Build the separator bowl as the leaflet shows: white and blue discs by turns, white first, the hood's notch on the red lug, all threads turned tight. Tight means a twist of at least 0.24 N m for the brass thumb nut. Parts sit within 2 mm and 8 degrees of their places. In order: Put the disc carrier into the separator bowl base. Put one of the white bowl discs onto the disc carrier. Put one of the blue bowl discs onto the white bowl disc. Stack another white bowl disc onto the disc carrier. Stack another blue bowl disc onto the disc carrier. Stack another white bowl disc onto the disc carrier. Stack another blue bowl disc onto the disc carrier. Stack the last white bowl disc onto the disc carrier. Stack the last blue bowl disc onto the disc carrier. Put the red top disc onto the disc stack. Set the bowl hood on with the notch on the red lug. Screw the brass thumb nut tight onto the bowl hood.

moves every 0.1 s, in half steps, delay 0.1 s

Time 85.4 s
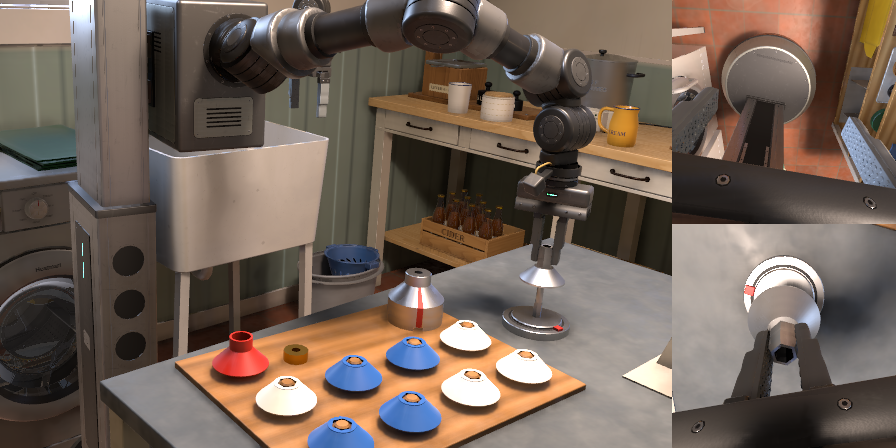C518 R590607542500600500410500544021e538509528 L487570670500600500553500415110e473484728

R501538504
R501530504
R501530504500500500500
R501530504
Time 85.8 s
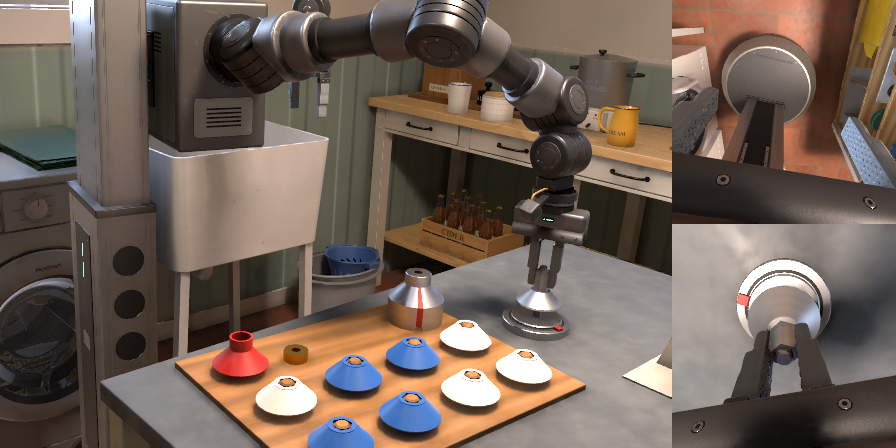C518 R590616542500600500410500545021e540512529 L487570670500600500553500415110e473484728

R501526504
R501516504
hold
hold
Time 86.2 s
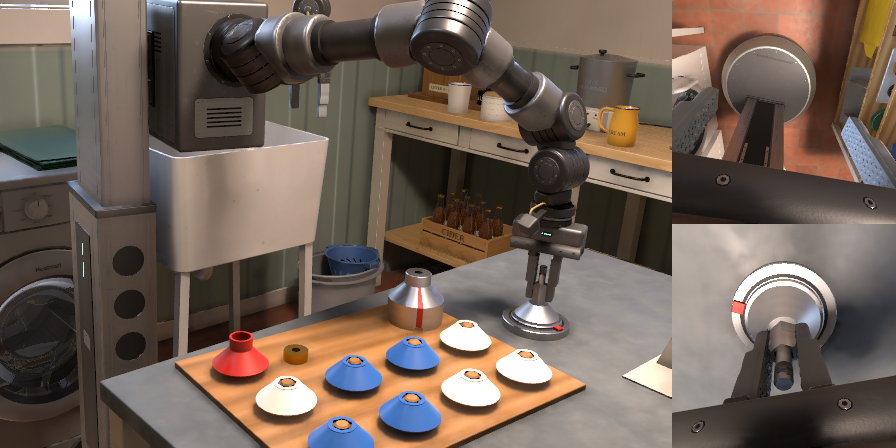C518 R590620542500600500411500545021e541514530 L487570670500600500553500415110e473484728

hold
R500500502500500500500
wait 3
R500500502500500500512
hold
